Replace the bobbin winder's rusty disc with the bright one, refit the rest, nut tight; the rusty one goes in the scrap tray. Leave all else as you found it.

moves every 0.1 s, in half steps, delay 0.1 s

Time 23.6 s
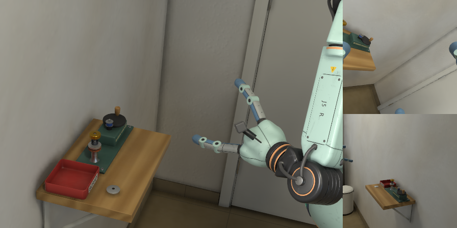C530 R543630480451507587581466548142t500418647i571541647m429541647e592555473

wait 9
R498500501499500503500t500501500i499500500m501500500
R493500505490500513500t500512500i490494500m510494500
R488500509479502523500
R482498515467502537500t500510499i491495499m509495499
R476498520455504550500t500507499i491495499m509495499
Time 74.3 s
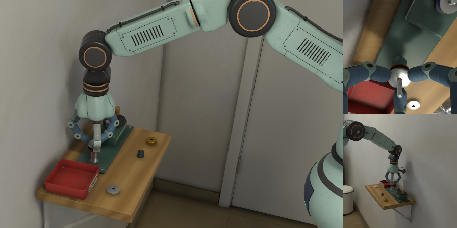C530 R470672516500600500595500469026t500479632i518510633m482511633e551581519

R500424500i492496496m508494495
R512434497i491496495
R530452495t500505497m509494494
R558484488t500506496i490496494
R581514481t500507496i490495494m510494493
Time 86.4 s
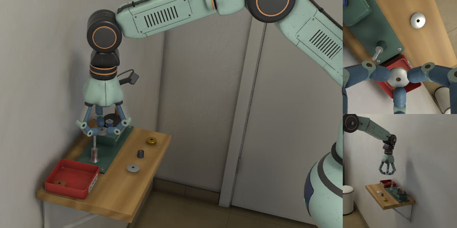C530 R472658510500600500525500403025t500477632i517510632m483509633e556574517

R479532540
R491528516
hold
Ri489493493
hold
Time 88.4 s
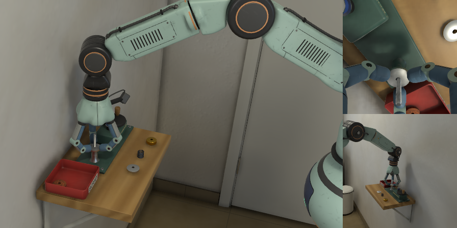C530 R470678515500600500524500403027t500476632i517510633m482510632e550583519

Rt500496500i506504500m494503500
hold
R500498500i503501500
R500486500t500501500i501500500m499501500
R500470500
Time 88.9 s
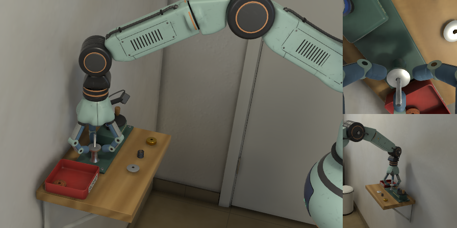C530 R470677515500600500524500403038t500472632i523513633m477513632e550583519

R500450500
R504438499t500499500i501501500m499501500
R526438494
R554450490500502500500
R578480485
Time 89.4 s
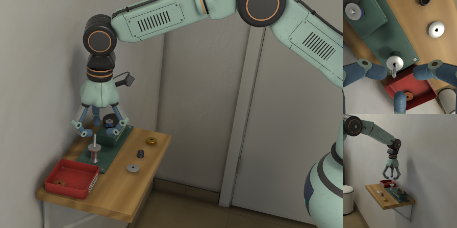C530 R474663514500600500524500403040t500472632i524514633m476514633e555576518

R590518482
R580552484
R561572487
R536574492
R516562496
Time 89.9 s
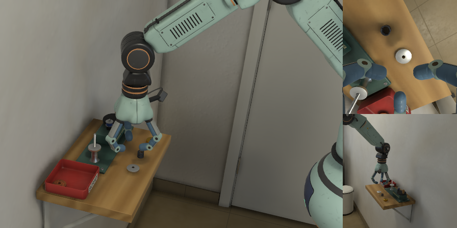C530 R493674511500600500523500403040t500472632i524514633m476514633e565562518

R504538500
R500514500
hold
hold
R500518500
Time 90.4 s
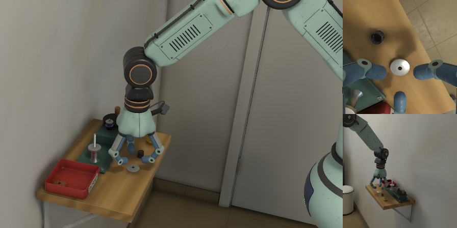C530 R494680510500600500523500403040t500472632i524514633m476514633e563565517

R501536502
R501536502
R500524500t500506500i495497500m505497500
R500514500i491495500m509495500
R500508500i496497500m506496500
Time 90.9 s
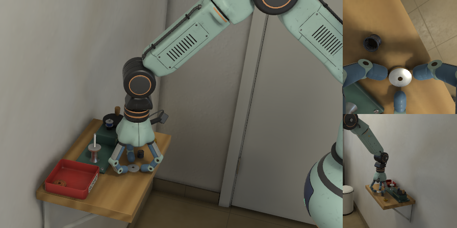C530 R494687510500600500523500403032t500476632i521512633m479512633e560569517

Rt500503500i495497500m504497500
Rt500502500i499500500m500500499
Rt500502500m500501500
R500502500t500500499i497498498m503499498
Rt500501498i495496496m506497497
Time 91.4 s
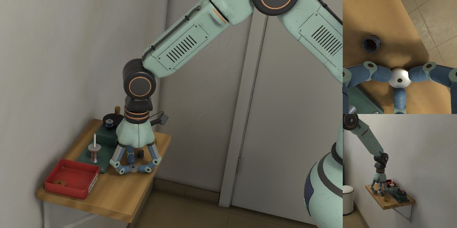C530 R494688510500600500523500403026t500479632i518511633m482510632e560569517

hold
R500498500t500503499i495497498
R500486500i494498498m506497498
R500470500t500504498i493497497m506496497
R500448500t500505497i492497496m507496496
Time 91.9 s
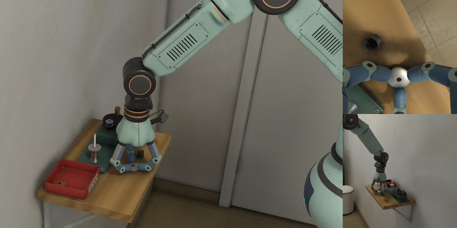C530 R494685510500600500523500403025t500478633i517509633m483509633e561567517

R497430499i492496495m508495495
R488416503t500506497
R472410506t500507496i491495494m509494494
R449424512i490494494m510494494
R427442516t500508495i489494493m511493493
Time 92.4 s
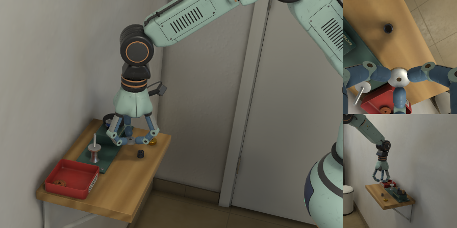C530 R488663512500600500523500403025t500478633i517510633m483509633e565562518

R415464518
R415484518
R436510512
R462530508
R484524504
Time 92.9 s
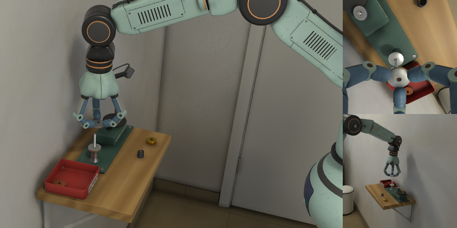C530 R470662515501600500523500403025t500478633i517510633m483509633e554577519

R496510501
hold
hold
R499508498
R499516498500498500500
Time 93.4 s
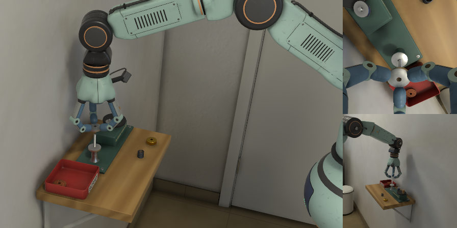C530 R470663515500600500523500403025t500478633i517510633m483509633e553578519

R500520500
R500520500
R500524500
R500532500
R500534500i489493493m510492492
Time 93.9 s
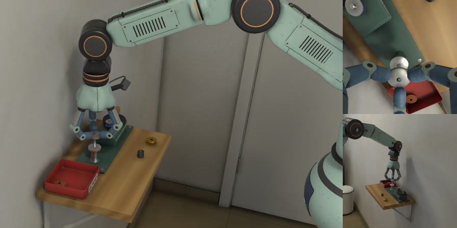C530 R470670515500600500524500403025t500478632i517510633m483509633e552580519

R500530500
R500522500
R500514500t500506497i492495495m508494495
R500508500t500502499i497498499m503498499
R500504500500502500500t500499500i501501500m499501500
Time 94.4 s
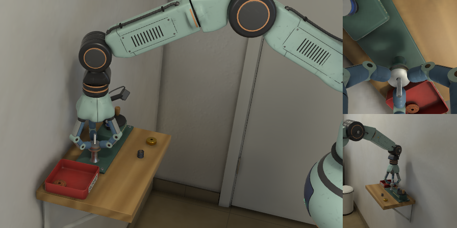C530 R470675515500600500524500403025t500478633i517509633m483509633e551582519

Rt500497500i503502500m497502500
Rt500494500i505503500m495503500
Rt500496500i506504500m494504500
hold
R500496500
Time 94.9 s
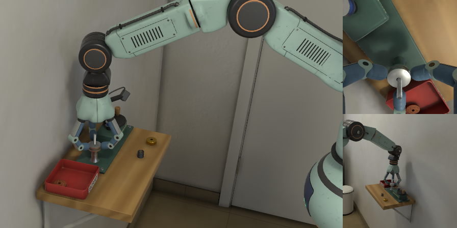C530 R470676515500600500523500403037t500473633i523513633m477513633e551582519

R500468500
R503434501t500505500i496497500m504498500
R527426509t500504499i497498498m503498498
R557442519t500504500i497498500m503498500
R581472526t500501499i497499498m503499498
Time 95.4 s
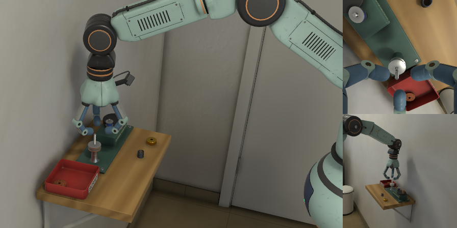C530 R475662517500600500523500403031t500477632i521512632m479512632e558571520

R593506530t500501501i498499501m502499501
R592538531t500501499i497498499m503498499
R582558528t500500501i500500501m500500501
R554566517
R527562509
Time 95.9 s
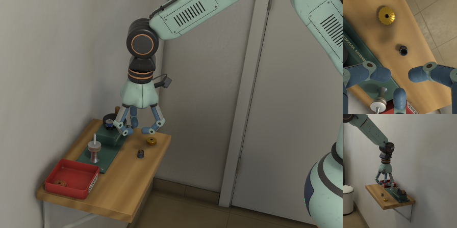C530 R497672524500600500523500403028t500478633i519511632m481511632e568560524

R510542503500500500500
hold
hold
hold
R500520500
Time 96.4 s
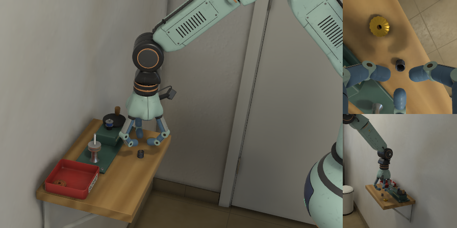C530 R498677525500600500523500403029t500478633i519511632m481511632e567561524

R502538499
R502538499
R500528500
R500522500
R500518500t500505500i496498500m504498500
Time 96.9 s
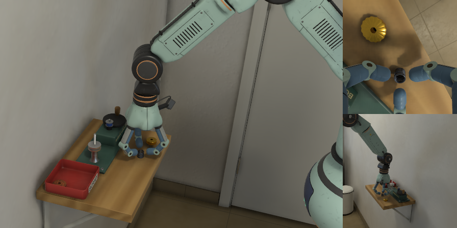C530 R498685525500600500523500403029t500478633i519511633m481511632e564564524

R500512500
R500508500t500505500i496498500m504498500
R500504500t500504500i496497500m504498500
Rt500504500i496497500m504498500
Rt500500499i499499499m501499499
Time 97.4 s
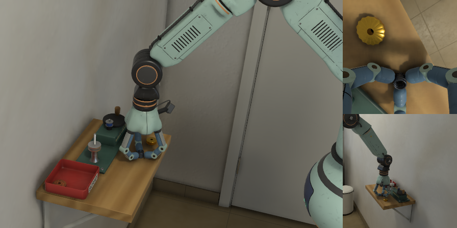C530 R498688525500600500523500403016t500485633i514508633m486508633e562566524

Rt500502498i496498498m503498498
Rt500504496i493497495m507496495
Rt500506496i492495494m508495494
R500498500i493496495m508496495
R500486500m507496496
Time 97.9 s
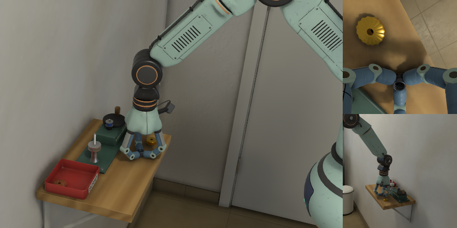C530 R498687525500600500523500403012t500486631i512506631m488507631e562566524

R500468500
R499444498
R497426497
R483412494
R463408489
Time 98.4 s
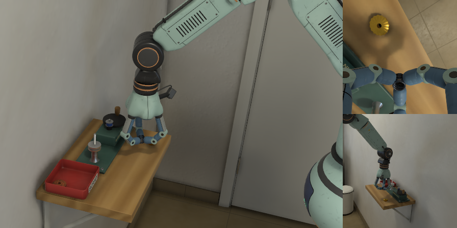C530 R497671524499600500523500403012t500486631i512506631m488507631e568559523

R437428482
R415452475
R402472470
R404488469
R429514478500500500500
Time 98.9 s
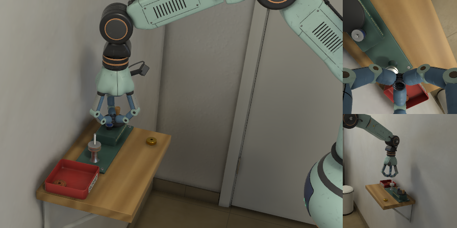C530 R475658517500600500523500403012t500486631i512506631m488507631e558571520

R459534488
R481528497
hold
R500502500
hold
